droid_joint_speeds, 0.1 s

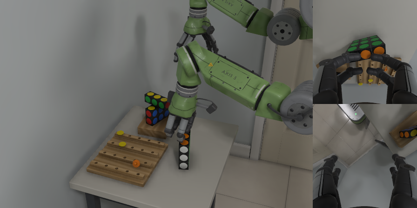R joints 9 -26 86 54 116 153 57, 460 -260 966, 0 0 -100, 65 76 0, 126, tips 18 -74 147, 18 74 147, -18 74 147, -18 -74 147. L joints -19 -43 79 67 37 -117 -35, 416 92 870, 14 -1 -99, 5 100 0, 19, tips 18 19 131, 18 -16 131, -18 -12 130, -18 12 130. Torso joints 740. Base. Camera 156 949 1518, 31 -80 -52, -94 -35 -2

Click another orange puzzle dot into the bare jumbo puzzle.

[0.00, 0.00, 0.00, 0.00, 0.00, 0.00, 0.00, 0.00, 0.000, 0.000, 0.000, 0.000, 0.000, 0.000, 0.000, 0.000, 0.000, 0.000, 0.000, 0.000, 0.01, -0.01, 0.02, 0.00, 0.01, -0.02, 0.00, 0.74, 0.000, 0.034, 0.004, 0.000, -0.032, -0.002, 0.000, -0.044, 0.000, 0.000, 0.040, 0.000, 0.000, 0.000, 0.000, 0.00]
